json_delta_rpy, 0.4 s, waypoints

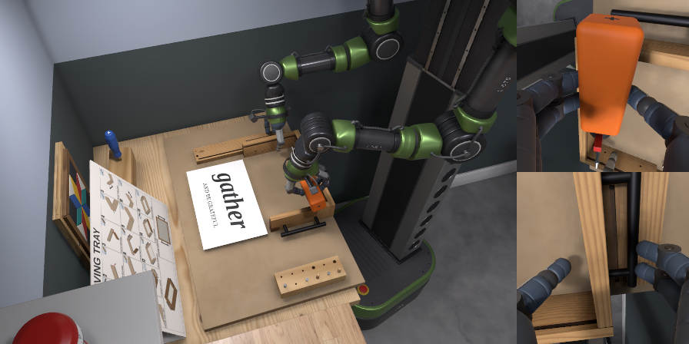R 327 -260 915, -1 -7 -100, -28 -96 7, 62, tips 0 -40 145, 12 39 147, -12 39 146. L 395 20 999, -35 2 -94, 90 -29 -34, 35, tips 0 28 145, 12 -25 145, -12 -25 145. Base. Camera 893 571 1951, -33 -55 -77, -84 54 -3

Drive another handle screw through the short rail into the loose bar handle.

{"right": {"position": {"x": -4.5, "y": -12.6, "z": -12.2}, "rotation": {"roll": 3.4, "pitch": -1.1, "yaw": -0.5}, "grip": 0.51, "thumb": {"thumb_x": 0.0, "thumb_y": -1.7, "thumb_z": 0.0}, "index": {"index_x": 0.0, "index_y": 1.0, "index_z": 0.0}, "middle": {"middle_x": 0.0, "middle_y": 0.3, "middle_z": 0.0}}, "left": {"position": {"x": 0.1, "y": 0.0, "z": 1.0}, "grip": 0.16, "thumb": {"thumb_x": 0.0, "thumb_y": -37.9, "thumb_z": -18.0}, "index": {"index_x": 0.0, "index_y": 27.1, "index_z": -10.1}, "middle": {"middle_x": 0.0, "middle_y": 30.0, "middle_z": -12.9}}}
